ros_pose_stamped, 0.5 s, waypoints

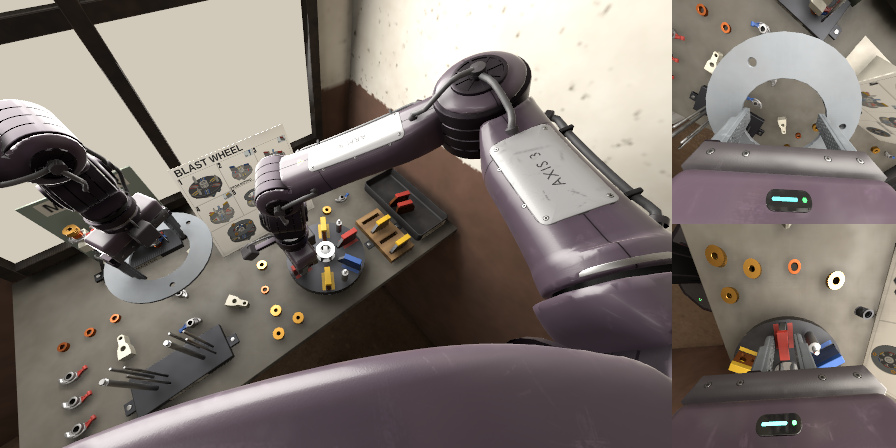R 427 13 880, 0 -1 -100, 92 40 0, 27. L 456 281 990, 0 0 -100, 81 -59 0, 96. Base. Camera 127 -12 1477, 55 -12 -83, -21 -98 0
right_pose: {position: {x: 0.4271, y: 0.0127, z: 0.8801}, orientation: {x: 0.548, y: 0.837, z: -0.002, w: 0.001}}
right_gripper: {position: 0.0274}
left_pose: {position: {x: 0.4561, y: 0.2806, z: 0.9897}, orientation: {x: 0.892, y: 0.451, z: -0.001, w: 0.001}}
left_gripper: {position: 0.0964}
base: {forward: 0.0000, left: 0.0000, turn_left: 0.000}

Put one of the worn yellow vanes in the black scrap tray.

right_pose: {position: {x: 0.4184, y: -0.0007, z: 0.9432}, orientation: {x: 0.459, y: 0.888, z: 0.001, w: -0.001}}
left_pose: {position: {x: 0.4561, y: 0.2800, z: 0.9925}, orientation: {x: 0.892, y: 0.451, z: 0.000, w: 0.001}}
left_gripper: {position: 0.1100}
base: {forward: -0.0001, left: 0.0000, turn_left: 0.000}
